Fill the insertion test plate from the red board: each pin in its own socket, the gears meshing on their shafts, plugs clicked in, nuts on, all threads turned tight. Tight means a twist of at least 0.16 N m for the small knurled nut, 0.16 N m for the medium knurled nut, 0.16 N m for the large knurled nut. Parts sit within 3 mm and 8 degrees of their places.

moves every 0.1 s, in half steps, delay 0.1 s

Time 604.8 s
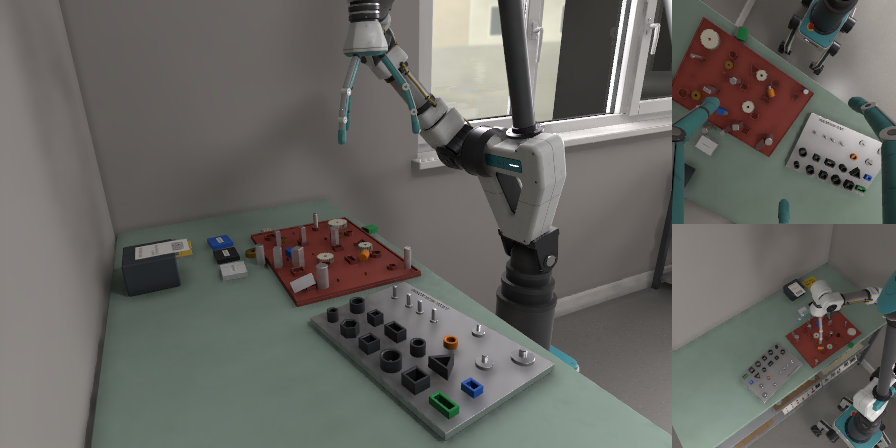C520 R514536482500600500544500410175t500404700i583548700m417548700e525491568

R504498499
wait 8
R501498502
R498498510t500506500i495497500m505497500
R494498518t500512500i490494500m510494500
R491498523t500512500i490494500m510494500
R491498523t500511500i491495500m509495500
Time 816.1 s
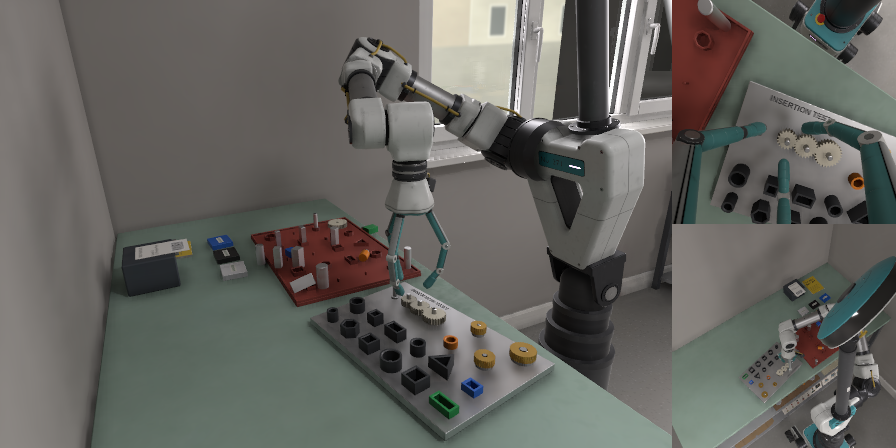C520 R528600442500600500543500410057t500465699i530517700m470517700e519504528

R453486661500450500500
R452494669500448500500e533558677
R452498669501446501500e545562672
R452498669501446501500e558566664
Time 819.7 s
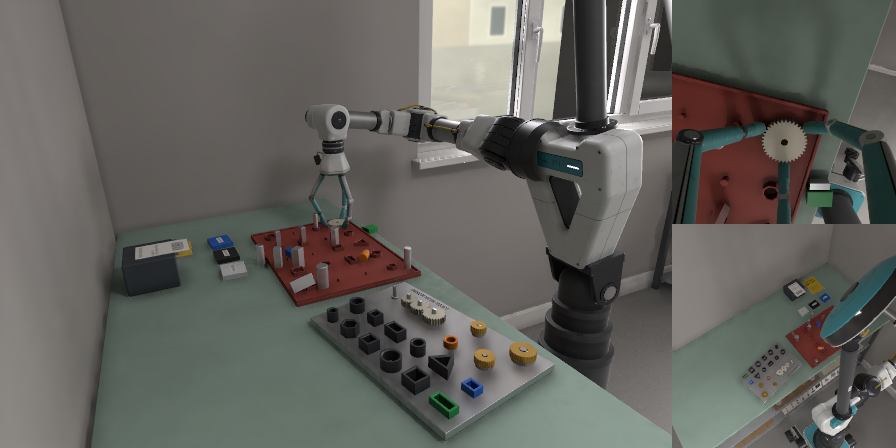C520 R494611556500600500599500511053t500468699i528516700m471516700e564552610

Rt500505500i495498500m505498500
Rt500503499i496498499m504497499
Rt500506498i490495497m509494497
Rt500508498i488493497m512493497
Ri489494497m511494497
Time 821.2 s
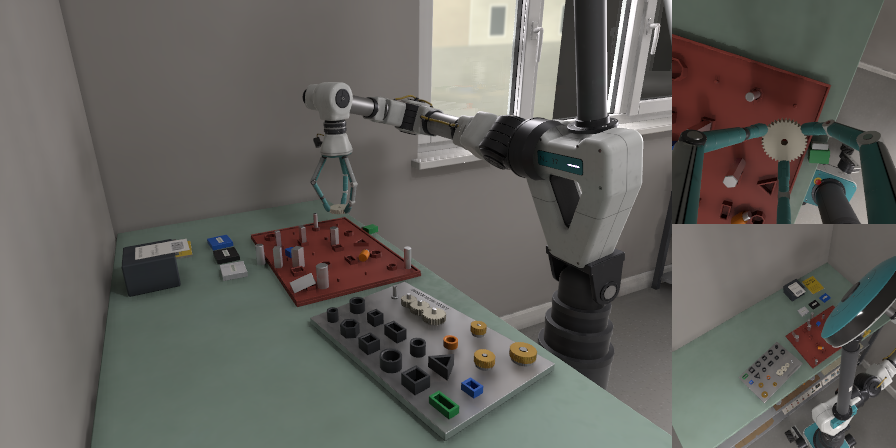C520 R497596543500600500598500519047t500471699i526515699m474515700e556544606

R549494334500472500500e424430432
R550496333499472499500e419430417
R550498333499472499500e418432408
R548498331499470499500e418434397
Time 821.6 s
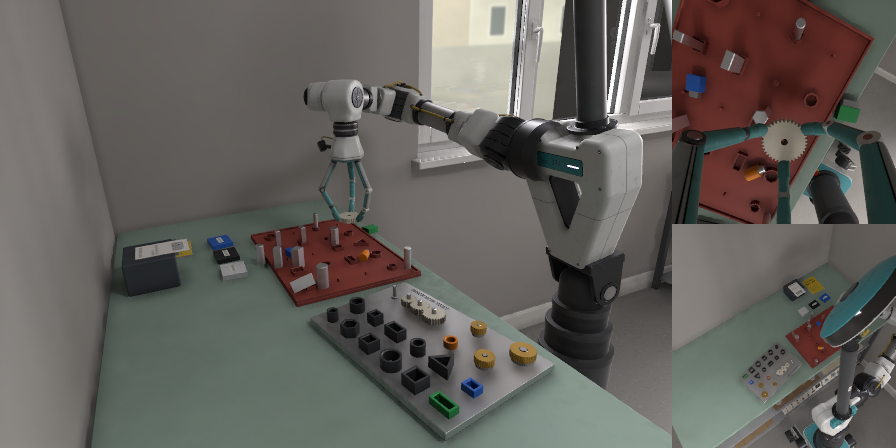C520 R504594515500600501594500535047t500471699i526515699m474515700e540528592

R548498331497470500500e421438387
R550498330497470500500
R548498331497472500500
R548498331499472499500
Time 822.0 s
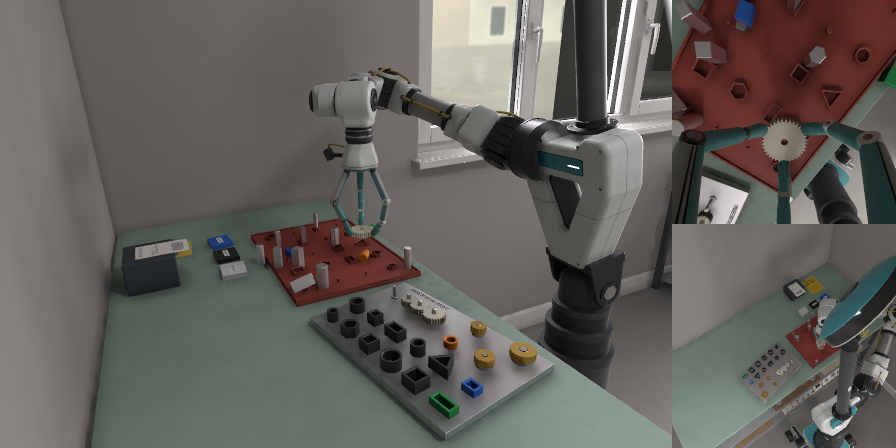C520 R510594492499600501588500548047t500471699i526515699m474515700e530520577

R548498331499472499500e441464353
R550498333499470499500e452466347
R547504339497472500500
R544512354497474500500
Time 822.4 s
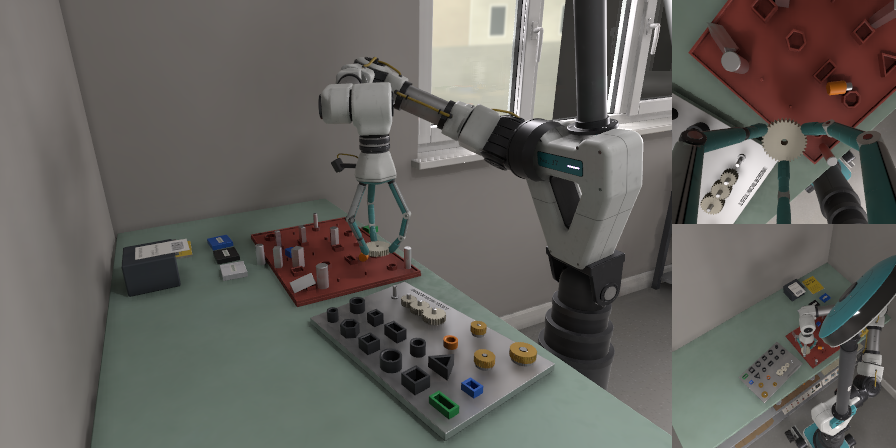C520 R517594466500600501580499560047t500471699i526515699m474515700e520513553

R532528392497482500500
R522540434497488500500
R512534468i490493497m512495497
hold
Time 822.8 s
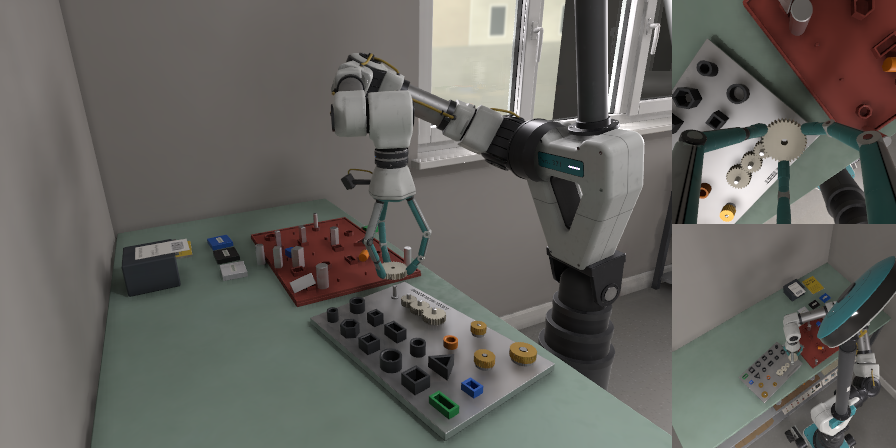C520 R522599446500600501572499570047t500471699i526515699m474515699e515513533

R504508496
hold
hold
Ri489494497m510494497
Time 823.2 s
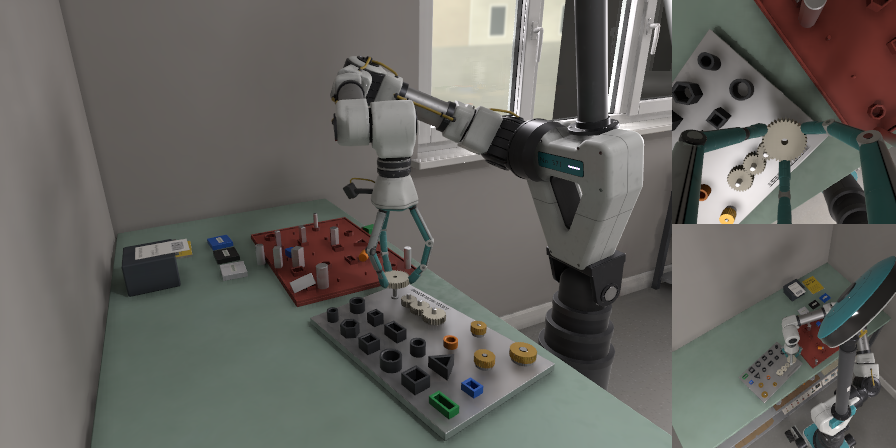C520 R522601445500600500571500570047t500471699i527514699m474516699e515513533

hold
R501502499500502500500
R501508499500506500500
R501512499
R501514499
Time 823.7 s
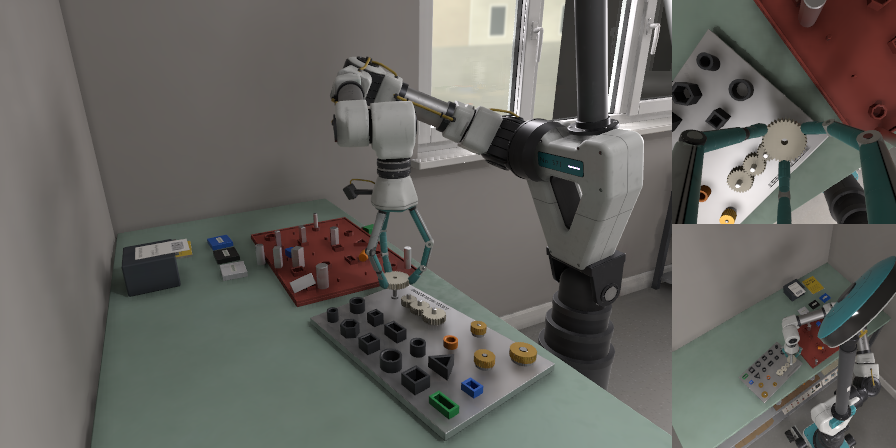C520 R522601445500600500572500569047t500471699i527515699m474515699e514514533

R503514500i488495497m510493497
R503514500
R503514500
R501514499
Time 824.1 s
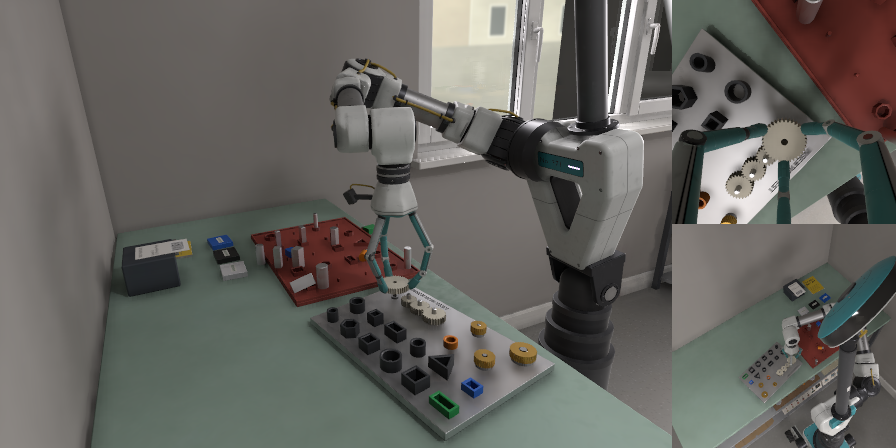C520 R522604445500600500573500568047t500471699i526515699m474515699e514515532

R501514499
R503514500
R503514500
R504514498
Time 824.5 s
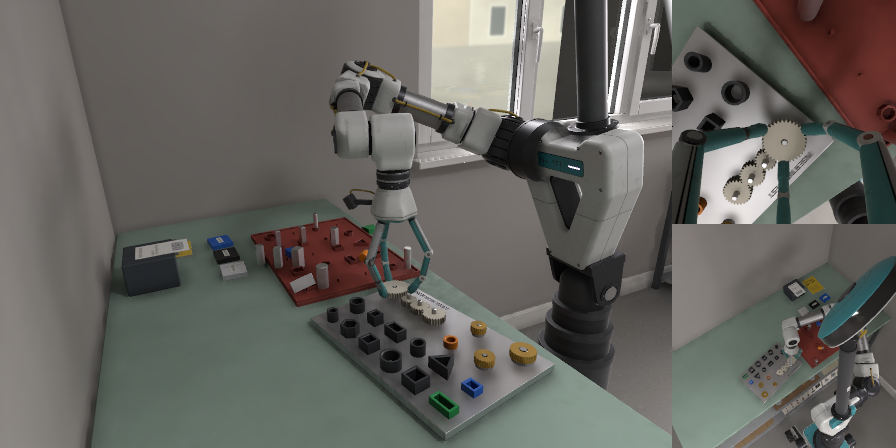C520 R522606445500600500573500568047t500471699i526515699m473515699e513516532

Ri490494497m511495497
hold
hold
Rt500506499i492495498m508496498
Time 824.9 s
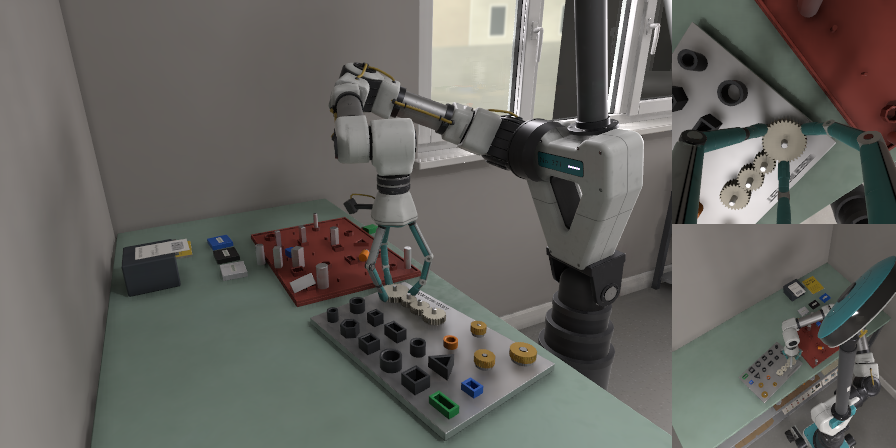C520 R522608445500600500573500568047t500471699i526515699m474515699e513517532

Rt500502500i497498500m503498500
Rt500499500i500501500m499500500
Rt500499500i501501500
Rt500498500i501501500m498501500
Rt500498500i502501500m498501500
Rt500496500i503502500m496502500
Rt500496500m497502500
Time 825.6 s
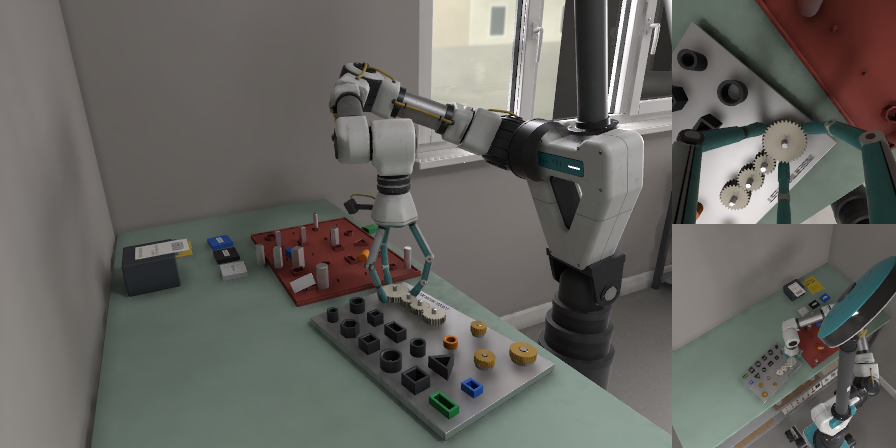C520 R522608445500600500573500568055t500467699i530517699m470517699e513517532

hold
hold
R501494499t500499500
R500474500
R495450503t500503500i498499500m502499500e512476513
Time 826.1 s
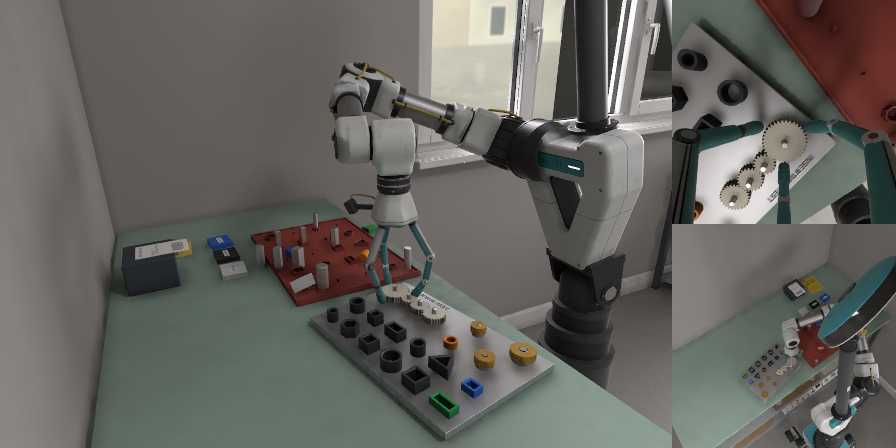C520 R522608445500600500573500568059t500464699i531518699m469518699e513517532

R468426517t500508500i493496500m507496500e516474533
R437416532501502501500t500501500i499499500m501499500
R398428551500506500500t500505499i493496499m507496499
R373450564500508500500t500502500i498499500m502499500
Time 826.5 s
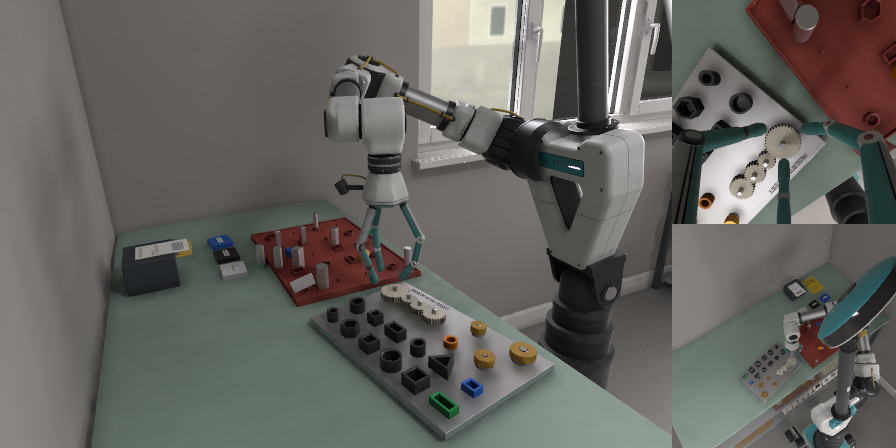C520 R516598448500600500573500568051t500468699i527516699m472516699e515513535

R361466572500508500500t500504500i496498500m504498500
R362476570501506501500t500503501i498498501m503498501
R384482558501506501500t500501500i498499500m502499500
R413486543t500506499i492495498m508496498
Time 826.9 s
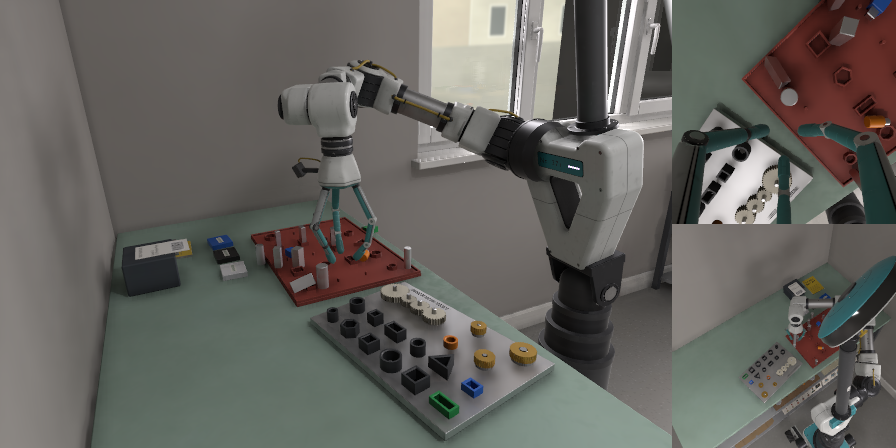C520 R495592459500600500576500565040t500473700i523513699m477513699e516516545

R449492527t500501500i498499500m502499500
R475494513500502503500t500505499i495497499m505497499
Rt500499501i504502501m497502501
Ri503502501
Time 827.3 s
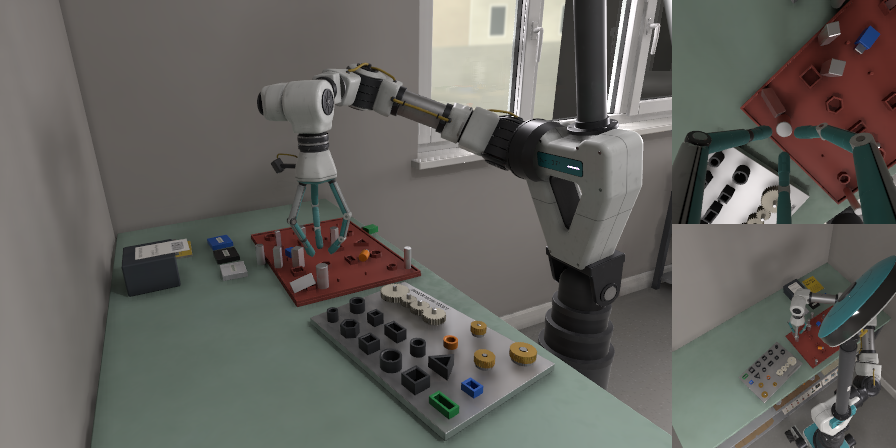C520 R486591464500600500577500564030t500477699i518510699m482511698e516517548

Rm496502501
hold
R501500499
R503514500500502500500e499504501
R503532500500504500500
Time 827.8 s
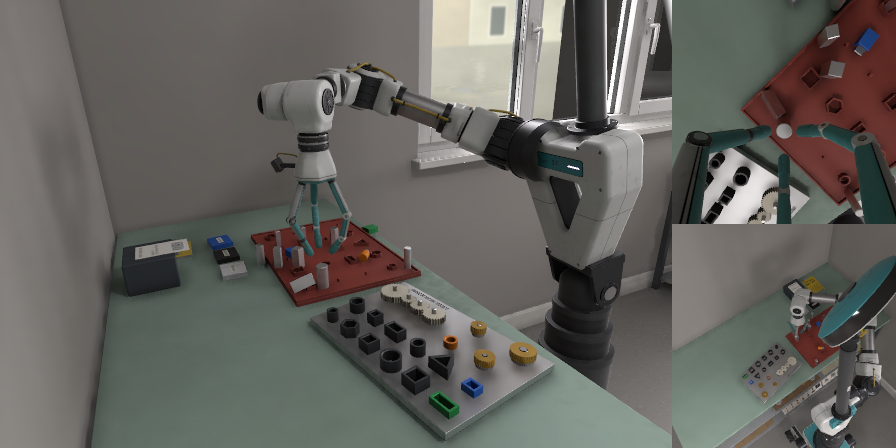C520 R486592464499600500577501563037t500475700i521512700m479512699e516517548

R503546500500506500500
R503552500
R503550500
R504544498
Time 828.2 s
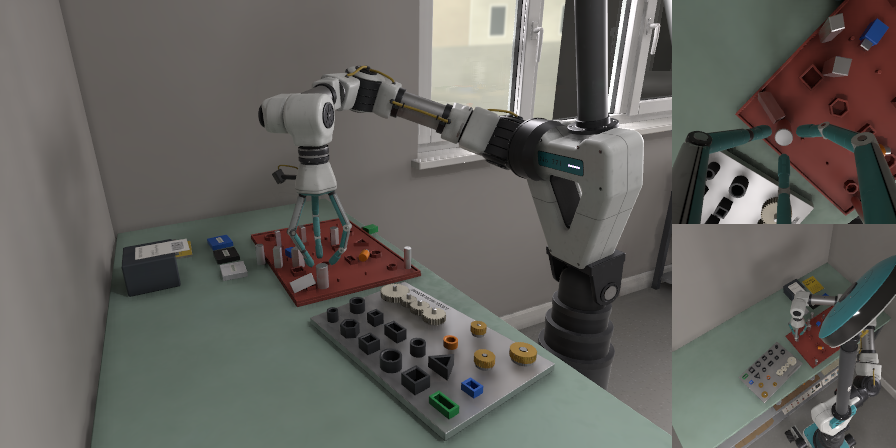C520 R486598464500600500579500561037t500475700i521512700m479512699e516519548

R504530498
hold
hold
Rt500504500i497498500m502499500
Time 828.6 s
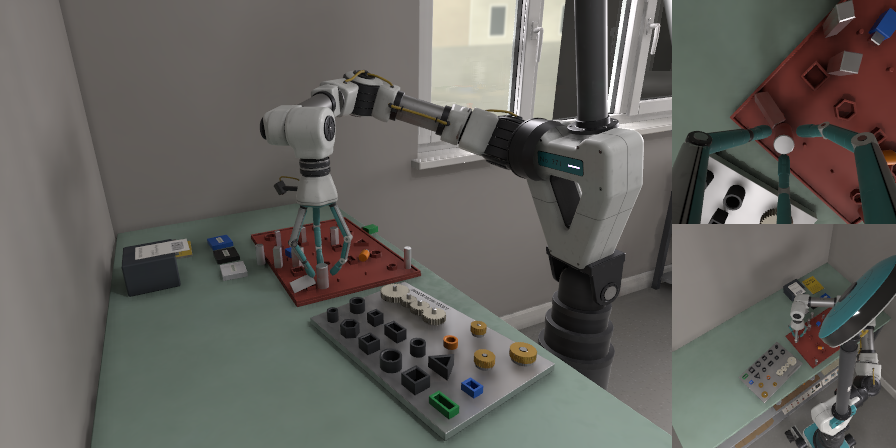C520 R486603464499600500579501561037t500475700i521512700m479512699e515522548

Rt500506500i495497500m504498500
Rt500506500m504498500
Rt500506500i495497500m504498500
Rt500506500i495497500m504498500
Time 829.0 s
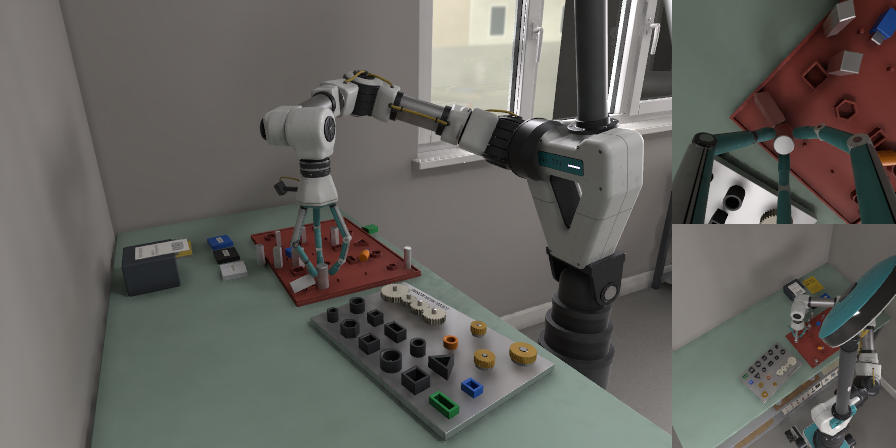C520 R486603464499600500579501561026t500482700i516510700m482510699e515522548

Rt500501500i495497500m504497500
Rt500503499i497498499m501499500
Rt500507498i492496497m506496498
R501498499t500509497i491495496m508496497
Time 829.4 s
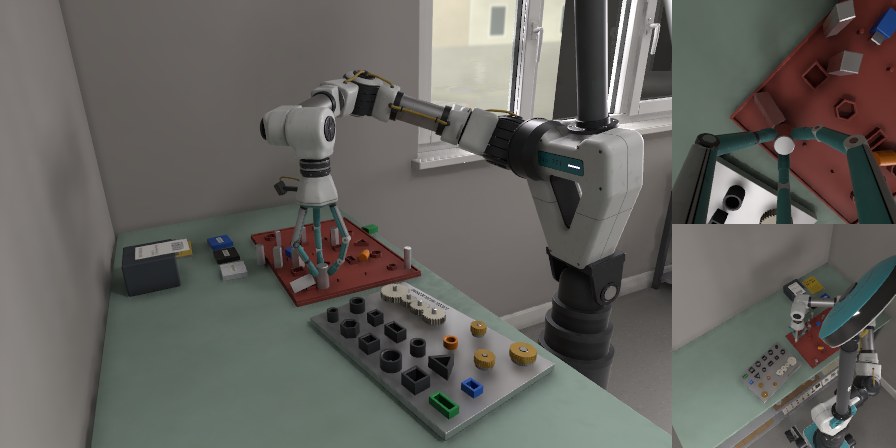C520 R486603464499600500579501561022t500484700i515509700m484509700e515522548

hold
Rt500507498
Rt500506498i492494497
Rm508495497
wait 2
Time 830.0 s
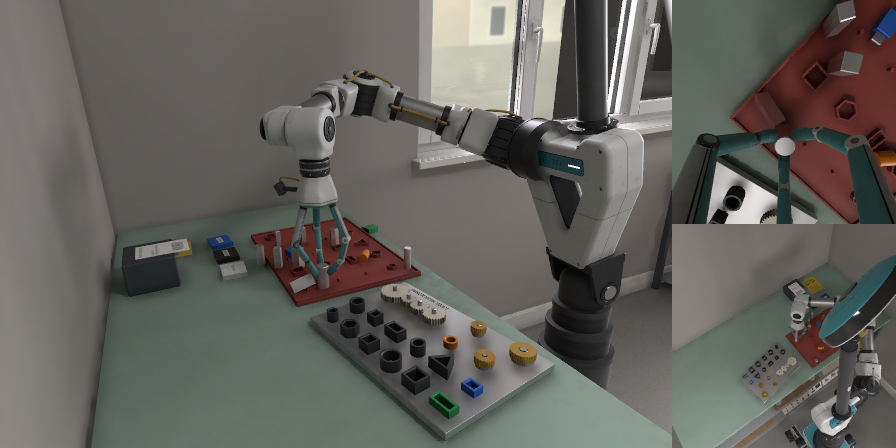C520 R486603464499600500579501561021t500485699i514509700m484509699e515522548

R504474498
R507452493t500504499i495496498m506497498
R515428465500498500500
R529422432e501462445
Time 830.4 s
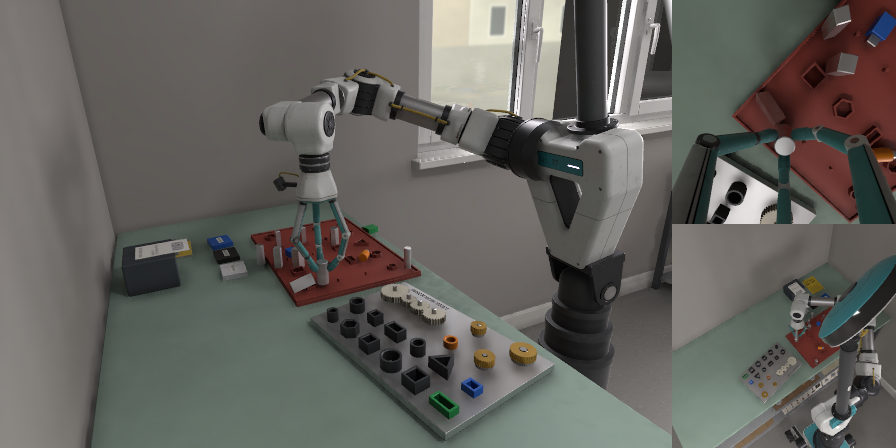C520 R486598463500600500579501561021t500485700i515509700m484509699e515520547

R545440393501496499500t500505499i493495498e495464410
R556464365501496499500t500506498i492495497m507496497e490474382
R562482349501494499500t500507498m508496497e491484366
R565492343501494499500e495492361
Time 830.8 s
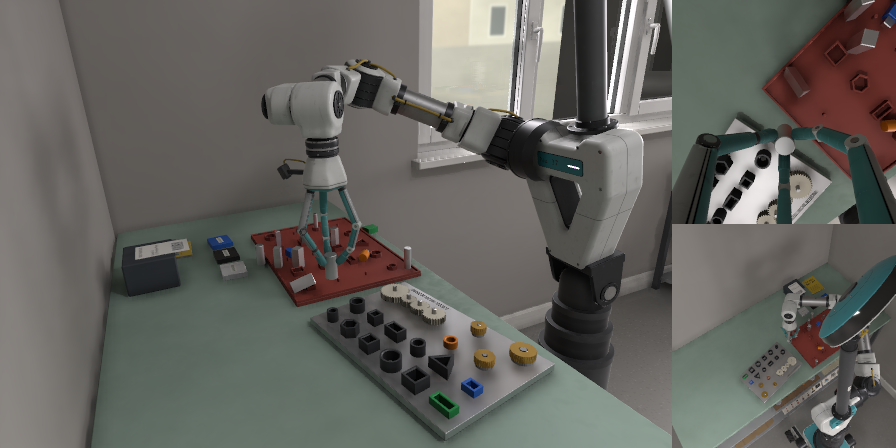C520 R492591448500600500578500563021t500485700i514508700m485509699e514515536

R566496342499494499500e503496355
R566498342499494499500e509504355
R566498342499494499500
R567498343499494499500
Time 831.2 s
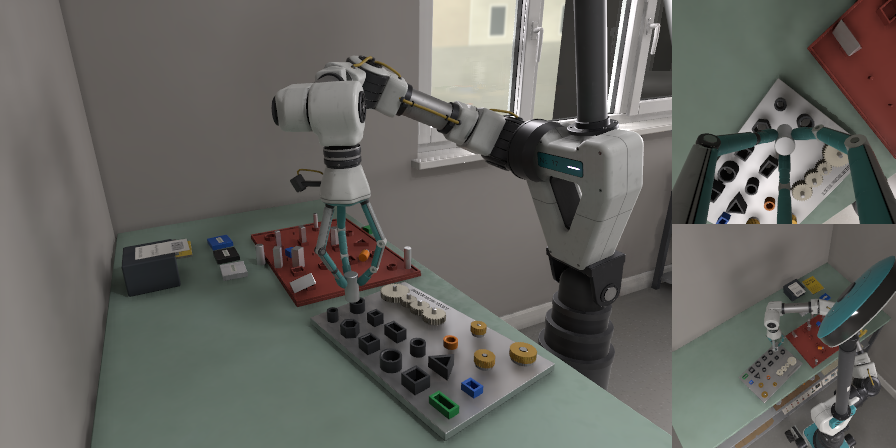C520 R501591423501600501576498565021t500485700i514508700m485510699e514513514

R566498347500494500500
R561502359500494500500
R548514392
R533526427
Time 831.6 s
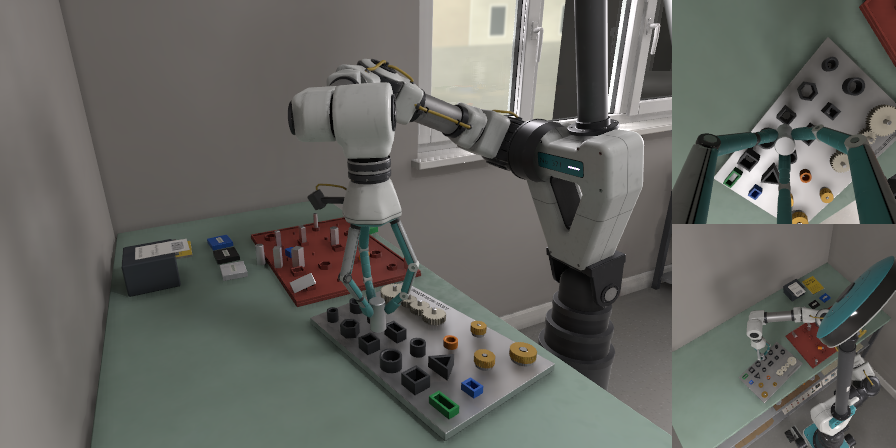C520 R511591400502600502573498568021t500485700i514508700m485510699e519515490

R518524462
hold
hold
hold
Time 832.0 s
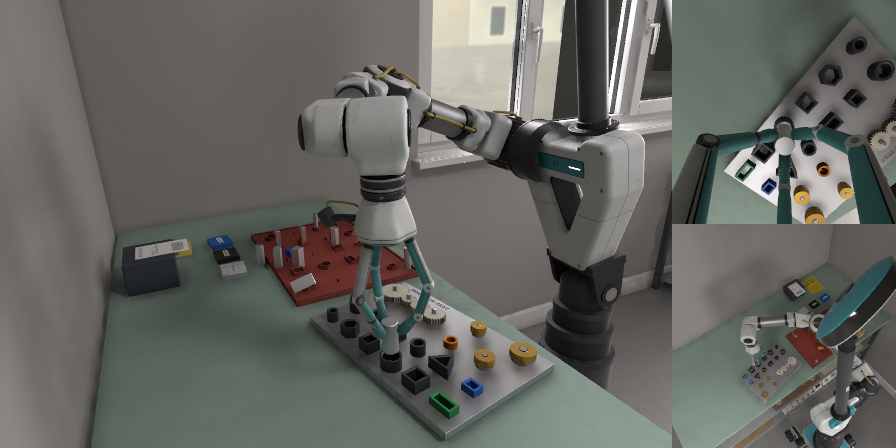C520 R513595393502600501573498568021t500485700i514508700m485510699e521519482

R503500500
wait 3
R503500500
R504502501499500501500
R506504500
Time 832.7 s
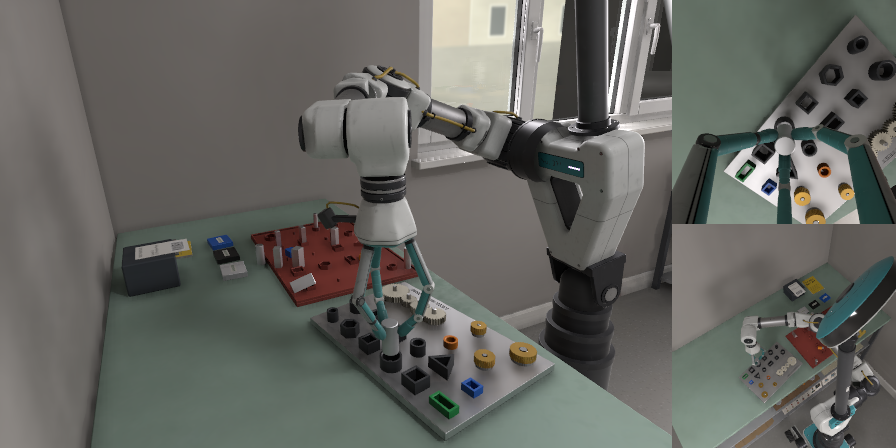C520 R513595393502600501573498568021t500485700i514508700m485510699e521519482

R506506500499500504500
R504508498
R503510500
R503512500t500506498i491495497m507495498
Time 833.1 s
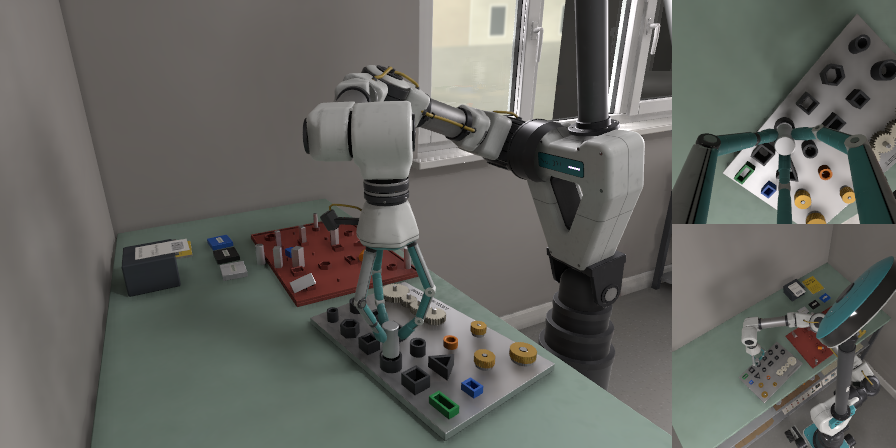C520 R514596393500600500573500568021t500485700i514508700m485510699e521519483

R503512500
R503512500
R504512498
R503512500
